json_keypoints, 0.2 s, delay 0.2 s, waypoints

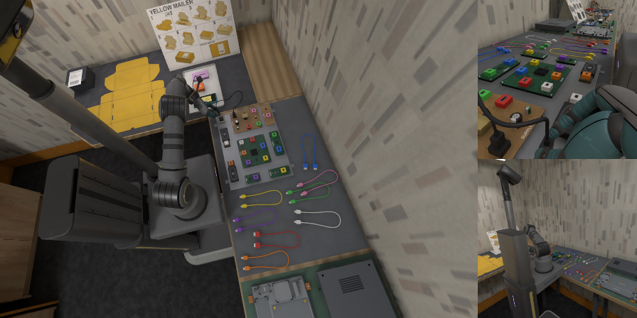R 242 392 69, 67 -1 -74, -1 -100 1, 5, tips 13 26 104, 14 48 105, 6 37 55. Base. Camera 307 -238 903, -2 41 -91, 97 -22 -12
{"arm": {"points": [162.0, 393.0, 157.8, 242.5, 404.3, 68.6, 242.3, 379.4, 68.7], "thumb": [13.4, 25.5, 104.2], "index": [13.8, 48.5, 105.5], "middle": [5.5, 37.5, 55.5]}, "base": [0.0, 0.0, 0.000]}

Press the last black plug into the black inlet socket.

{"arm": {"points": [161.5, 392.7, 148.5, 241.8, 401.7, 59.2, 241.6, 381.7, 59.3], "thumb": [13.8, 30.0, 103.1], "index": [14.4, 43.6, 104.0], "middle": [5.5, 37.5, 55.6]}, "base": [-0.1, 0.0, 0.000]}
